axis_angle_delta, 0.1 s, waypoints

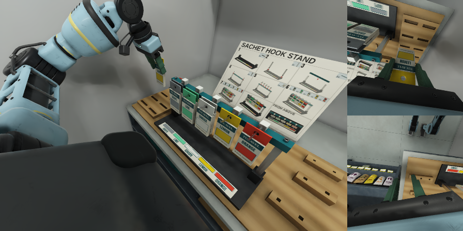R 392 -163 1069, 0 0 -100, -34 94 0, 32. L 457 515 1081, 39 0 -92, 0 100 1, 54. Base. Head 51 41. Camera 174 66 1297, 47 58 -66, 78 -63 0

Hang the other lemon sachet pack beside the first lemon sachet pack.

right position: 0.1 -0.1 0.0; rotation: -0.86 -0.29 0.41 0.2
left position: -2.7 0.2 0.0; rotation: -0.65 0.73 0.22 0.6; gripper: 4.4
base: 0.0 0.0 0.0
head: -0.1 0.0
